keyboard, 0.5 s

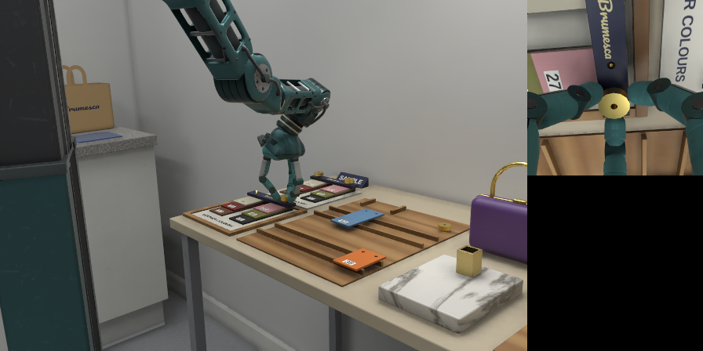R 38 348 1194, 0 100 0, 100 0 7, 24, tips 0 -20 152, 18 10 152, -18 10 152. Base. Camera 1193, -1 24 97, 100 4 0

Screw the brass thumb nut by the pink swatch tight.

> e47 x19 thumb 0 6 -3 index -8 -4 -4 middle 7 -4 -4
